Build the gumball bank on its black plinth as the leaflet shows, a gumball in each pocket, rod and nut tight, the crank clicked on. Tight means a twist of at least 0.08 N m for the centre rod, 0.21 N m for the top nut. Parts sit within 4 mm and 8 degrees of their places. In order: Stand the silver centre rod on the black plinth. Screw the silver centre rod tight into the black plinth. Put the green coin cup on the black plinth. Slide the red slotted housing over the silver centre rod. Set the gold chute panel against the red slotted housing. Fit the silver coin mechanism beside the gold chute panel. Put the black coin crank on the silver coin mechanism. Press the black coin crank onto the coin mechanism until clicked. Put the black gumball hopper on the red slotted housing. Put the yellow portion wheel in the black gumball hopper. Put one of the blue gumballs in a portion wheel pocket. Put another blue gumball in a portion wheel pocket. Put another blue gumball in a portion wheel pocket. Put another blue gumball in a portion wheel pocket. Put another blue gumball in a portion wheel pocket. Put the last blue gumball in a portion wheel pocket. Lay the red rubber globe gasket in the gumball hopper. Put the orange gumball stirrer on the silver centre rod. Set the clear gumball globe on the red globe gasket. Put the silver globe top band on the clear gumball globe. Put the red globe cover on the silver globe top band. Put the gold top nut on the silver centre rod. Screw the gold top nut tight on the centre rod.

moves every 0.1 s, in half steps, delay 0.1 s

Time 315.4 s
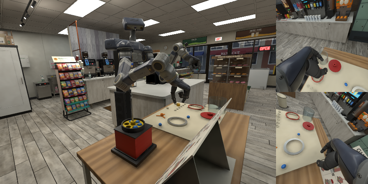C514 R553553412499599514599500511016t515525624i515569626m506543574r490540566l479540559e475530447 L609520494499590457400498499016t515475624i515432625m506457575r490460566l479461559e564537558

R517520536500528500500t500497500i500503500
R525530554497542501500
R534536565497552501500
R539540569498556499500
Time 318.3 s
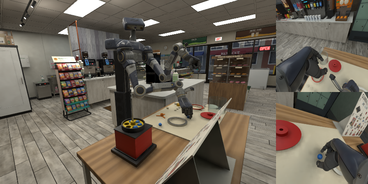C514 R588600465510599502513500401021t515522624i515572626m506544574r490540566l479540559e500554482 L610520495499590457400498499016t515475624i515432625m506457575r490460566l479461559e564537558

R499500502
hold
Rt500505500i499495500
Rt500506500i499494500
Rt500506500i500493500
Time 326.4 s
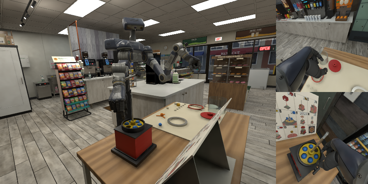C514 R482559392514599499488501401020t515522625i515571626m506543574r490541565l478540558e463557480 L609520494499590457400498499016t515475624i515432625m506457575r490460566l479461559e564537558

R519492590507500498500l500499501e509518541
R537502588509498499500e517518542
R557514573509498499500e521514535
R572524554509498499500e520510526
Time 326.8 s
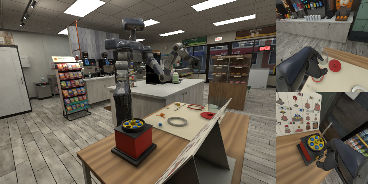C514 R488559411515599504489505401021t515522625i515572626m506543574r490540566l478539560e466561490 L609520495499590457400498499016t515475624i515432625m506457575r490460566l479461559e564537558

R583534534509498499500
R587540518506496500500
R586542514504494501500
R582544519502494501500
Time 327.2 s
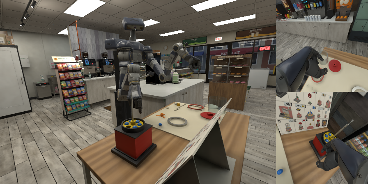C514 R506567418515598509491511401021t515522625i515572626m506543574r490540566l478539560e470562493 L609520494499590457400498499016t515475624i515432625m506457575r490460566l479461559e564537558

R578546532500490500500
R570548548496486501500
R556548563491484501500
R544546573489482502500
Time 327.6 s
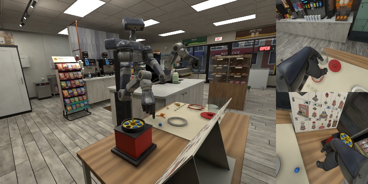C514 R523578425513599509499510400021t515522625i515572626m506543574r490540566l478539560e472564503 L609520494499590457400498499016t515475624i515432625m506457575r490460566l479461559e564537558

R529540572487482502500
R516528561487484502500
R507516541491488501500
R502506518
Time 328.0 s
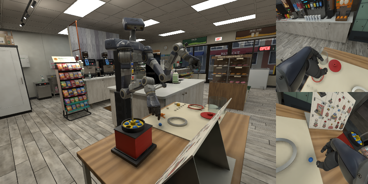C514 R528586439511599502512501401021t515522625i515572626m506543574r490540566l478539560e473563523 L609520495499590457400498499016t515475624i515432625m506457575r490460566l479461559e564537558

hold
hold
hold
hold
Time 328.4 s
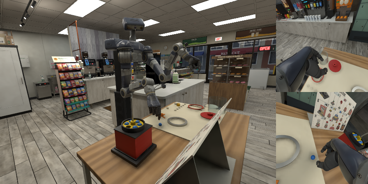C514 R529586440511599501513500401021t515522625i515572626m506543574r490540566l478539560e473563523 L609520494499590457400498499016t515475624i515432625m506457575r490460566l479461559e564537558

R497500503
R497500501
hold
hold
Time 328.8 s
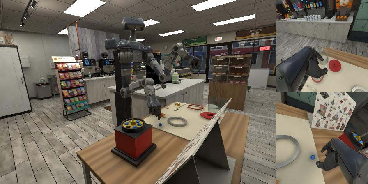C514 R528587440511599501513500401021t515522625i515572626m506543574r490540566l478539560e473563523 L609520495499590457400498499016t515475624i515432625m506457575r490460566l479461559e564537558

hold
R507514505
R515532505
R515542505
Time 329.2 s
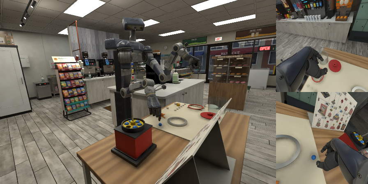C514 R530590440510599502513500401021t515522625i515572626m506543574r490540566l478539560e473563524 L609520495499590457400498499016t515475624i515432625m506457575r490460566l479461559e564537558

R511544504
R508542503
R504534501
R499520502e506500506
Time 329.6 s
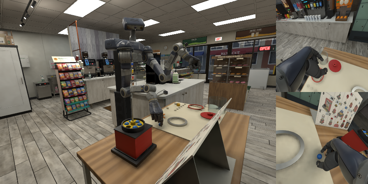C514 R532599440510599502513500401021t515522625i515572626m506543574r490540566l478539560e473563525 L609520495499590457400498499016t515475624i515432625m506457575r490460566l479461559e564537558

Re505500504
hold
hold
Rt500505500i500495500
Ri500494500
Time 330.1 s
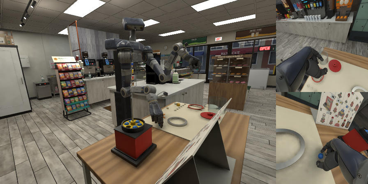C514 R532600440511599501513500401021t515522625i515572626m506543574r490540566l478539560e473562526 L609520495499590457400498499016t515475624i515432625m506457575r490460566l479461559e564537558

Rt500505500i500493500
Rt500505500i500492500
Rt500505500i500492499
Rt500505500i501491499
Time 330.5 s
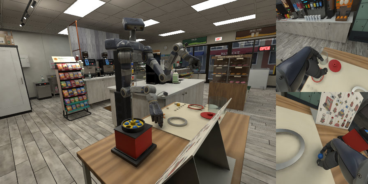C514 R532600440511599501513500401011t515528625i515566626m506543574r490540566l478539560e473562526 L609520495499590457400498499016t515475624i515432625m506457575r490460566l479461559e564537558

Rt500504500
Rt500503499i501494499m500500499r500500499
Rt501507498i502490497m500500497r500500497l501500498
hold
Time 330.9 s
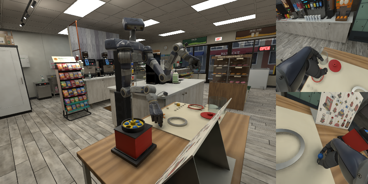C514 R532600440511599501513500401008t515530625i515563626m506543574r490540566l478539559e473562526 L609520495499590457400498499016t515475624i515432625m506457575r490460566l479461559e564537558

Rt500509498i501489497m500500497r500500497l501500497
Rm500500497r500500497
Rt501509498m500500497r500500497l500500497
Rm500500497r500500497
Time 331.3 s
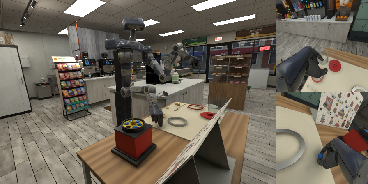C514 R532600440511599501513500401008t515530625i515562626m506544570r490540562l479539556e473562526 L609520495499590457400498499016t515475624i515432625m506457575r490460566l479461559e564537558

hold
R499496502m500500497r500501498l500501498
R497478501
R494458498
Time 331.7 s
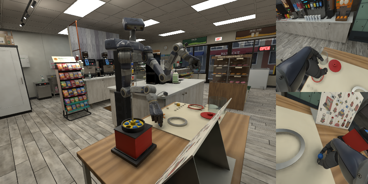C514 R532599441510599502513500401008t515530625i515562626m506544566r490540559l479540553e473563526 L609520495499590457400498499016t515475624i515432625m506457575r490460566l479461559e564537558

R484450486499496502500i501491498m500501498r499501499l500501499
R472450473501494503500
R454450458501490503500
R441448445501486504500
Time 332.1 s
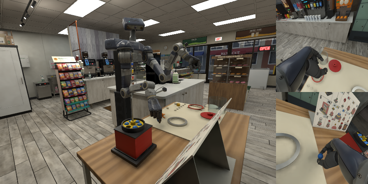C514 R528589436509600502516501401008t515530625i515562626m507545564r490541558l478541552e473564519 L609520495499590457400498499016t515475624i515432625m506457575r490460566l479461559e564537558

R436446441499484504500
R436446441499482502500
R435446445499484502500
R432448446499484502500
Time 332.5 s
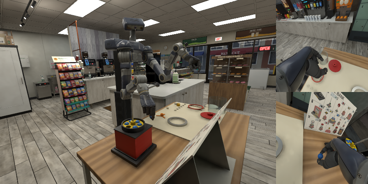C514 R514577422506600503529501404008t515530625i515562626m507545564r490541558l478541552e472564505 L609520494499590457400498499016t515475624i515432625m506457575r490460566l479461559e564537558

R426452450499486502500e472488430
R421454455500488500500
R417456459500490500500
R415458465500494500500
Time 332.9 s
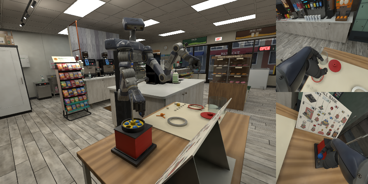C514 R497567411505600503538501408008t515530625i515562626m507545564r490541558l478541552e466561491 L609520494499590457400498499016t515475624i515432625m506457575r490460566l479461559e564537558

R412462468500496500500
R411464470
R415464465500494500500
R426468457500488500500
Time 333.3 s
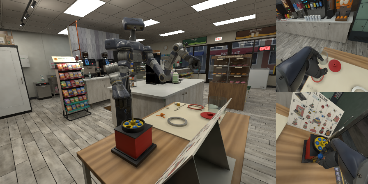C514 R478559403505600504542501409008t515530625i515562626m507545564r490541558l478541552e459556481 L609520494499590457400498499016t515475624i515432625m506457575r490460566l479461559e564537558

R459478447501480498500
R497488444501472498500e472458443
R529496449501468496500
R546504455502466494500
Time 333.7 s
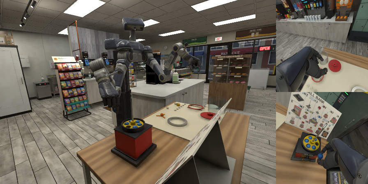C514 R472555391506600506557502418008t515530625i515562626m507545564r490541558l478541552e453547469 L609520494499590457400498499016t515475624i515432625m506457575r490460566l479461559e564537558

R553506459502466494500
R549508464502468494500
R537516475501476496500
R524522485501484498500
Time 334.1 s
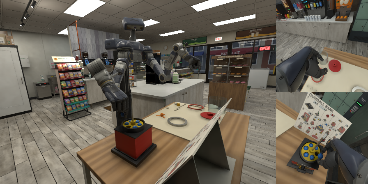C514 R483557382508599511576501435008t515530625i515562626m507545564r490541558l478541552e455540459 L610520494499590457400498499016t515475624i515432625m506457575r490460566l479461559e564537558

R513528492499490497500
R505534498
R499536502
R499532504
